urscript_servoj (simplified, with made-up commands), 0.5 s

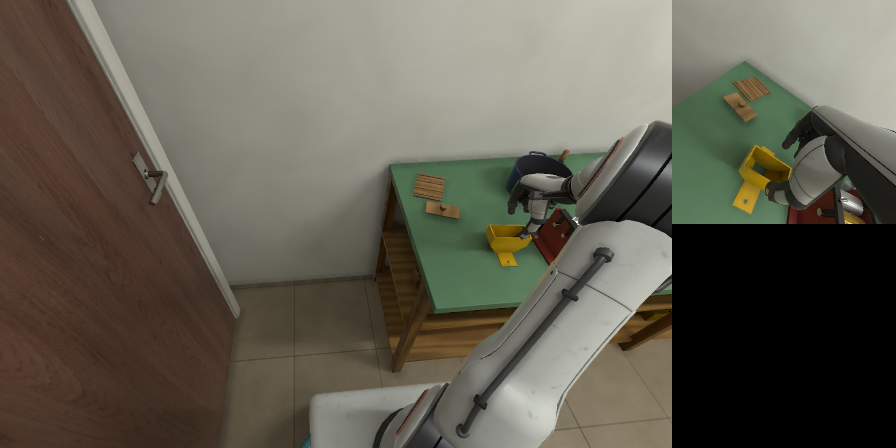R joints 48 28 98 35 39 -86, 569 -409 118, 0 -1 -100, 99 -11 0, 44, tips 21 22 177, 22 111 178, 9 62 106, -14 57 94, -30 56 84. Torso joints 502. Base. Head -5 48. Camera 20 148 767, 67 -6 -74, -9 -100 0
servoj([0.8348, 0.4864, 1.7022, 0.6137, 0.6803, -1.4953])
rq_move(173)
set_thumb([0.021, 0.022, 0.177])
set_index([0.022, 0.111, 0.178])
set_middle([0.009, 0.062, 0.106])
set_ring([-0.014, 0.057, 0.094])
set_little([-0.030, 0.056, 0.084])
set_torso([0.502])
set_base([0.000, 0.000, 0.0000])
set_head([-0.0871, 0.8381])

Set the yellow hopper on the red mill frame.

servoj([0.8358, 0.4949, 1.7006, 0.6223, 0.6902, -1.5123])
rq_move(174)
set_base([0.000, 0.000, 0.0001])
